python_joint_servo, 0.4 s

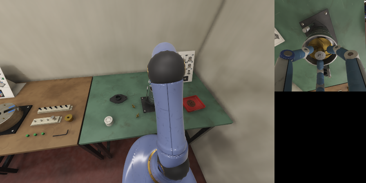R joints -17 25 -35 98 17 62 -149, 512 -76 1073, 0 0 -100, -59 81 0, 37, tips 0 -27 146, 23 13 147, -23 13 146. Torso joints 595. Base. Head -9 49. Camera 17 139 1617, 65 -10 -75, -15 -99 0
arm.servo_j([-0.305, 0.445, -0.615, 1.711, 0.290, 1.078, -2.607])
arm.gripper.move(0.037)
arm.move_thumb(0.000, -0.027, 0.146)
arm.move_index(0.023, 0.013, 0.147)
arm.move_middle(-0.023, 0.013, 0.146)
torso.move(0.595)
base.move(0.000, 0.000, 0.000)
head.move(-0.149, 0.851)

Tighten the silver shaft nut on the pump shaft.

arm.servo_j([-0.306, 0.445, -0.615, 1.711, 0.290, 1.077, -2.605])
arm.gripper.move(0.008)
arm.move_thumb(0.000, -0.018, 0.145)
arm.move_index(0.014, 0.008, 0.145)
arm.move_middle(-0.013, 0.008, 0.145)
